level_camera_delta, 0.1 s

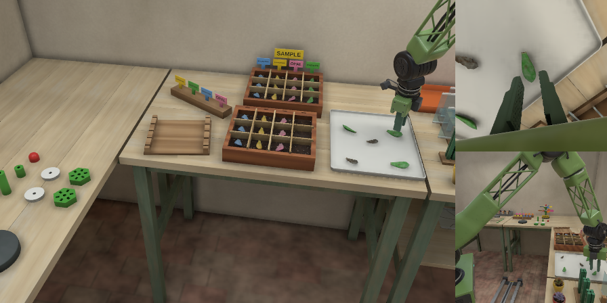R 560 795 1196, 8 99 10, 62 -13 78, 25. Base. Camera 831, 0 60 80, 100 -1 0

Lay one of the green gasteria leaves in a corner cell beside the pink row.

R500508500500500500500 B500500500
